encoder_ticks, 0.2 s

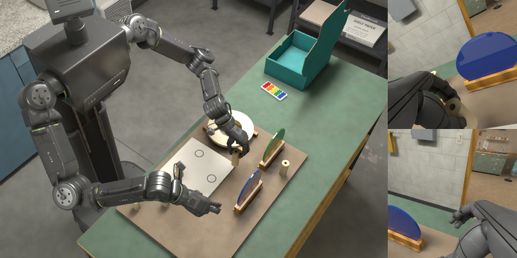R joints 42 23 -36 90 44 -63 48, 620 -57 1044, 1 57 -82, 100 0 0, 57, tips 12 4 104, 20 74 106, 5 74 105, -8 34 55, -18 33 50. L joints 34 41 -45 106 22 -75 71, 558 194 965, 9 -19 -98, -94 -35 -1, 21, tips 13 -20 104, 20 -53 105, 6 -54 105, -8 -35 47, -18 -35 43. Torso joints 831. Base. Camera 992 -566 2205, -40 48 -78, 78 62 -2
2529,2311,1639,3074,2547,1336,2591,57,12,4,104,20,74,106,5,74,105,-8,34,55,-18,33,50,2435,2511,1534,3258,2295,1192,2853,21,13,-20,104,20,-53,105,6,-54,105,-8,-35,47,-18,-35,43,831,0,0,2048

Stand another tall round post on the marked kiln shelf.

2529,2310,1639,3074,2546,1336,2592,57,12,4,104,20,74,106,5,74,105,-8,34,55,-18,33,50,2368,2602,1534,3413,2338,1215,2828,6,13,-33,101,19,-48,103,5,-47,103,-8,-36,47,-18,-35,43,831,0,0,2048
